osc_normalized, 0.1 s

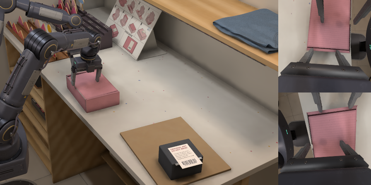R 476 4 84, -8 17 -98, 100 1 -8, 103. L 515 124 77, 1 -44 -90, -100 -1 0, 76. Base. Camera -94 -1588 1043, 40 76 -52, 89 -46 2

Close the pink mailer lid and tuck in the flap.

[-0.001, -0.005, 0.000, 0.000, 0.000, 0.000, -0.89, 0.000, 0.000, 0.000, 0.000, 0.000, 0.000, -0.39, 0.000, 0.000, 0.000]
